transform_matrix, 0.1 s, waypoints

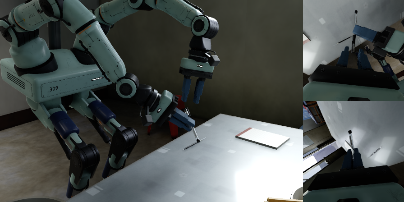R 514 30 106, 61 54 -58, -58 -20 -79, 8. L 485 82 173, -11 -20 -97, -62 -75 22, 30. Camera 965 -635 419, -64 71 -28, 75 66 -5
right matrix: 0.543 -0.578 0.609 0.514 -0.819 -0.203 0.537 0.030 -0.187 -0.790 -0.583 0.106; gripper: 0.008
left matrix: 0.777 -0.620 -0.112 0.485 -0.629 -0.752 -0.197 0.082 0.038 0.223 -0.974 0.173; gripper: 0.030

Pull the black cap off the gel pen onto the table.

right matrix: 0.461 -0.620 0.635 0.517 -0.855 -0.121 0.504 0.025 -0.235 -0.775 -0.586 0.108; gripper: 0.000
left matrix: 0.774 -0.629 -0.071 0.488 -0.629 -0.749 -0.207 0.075 0.077 0.205 -0.976 0.161
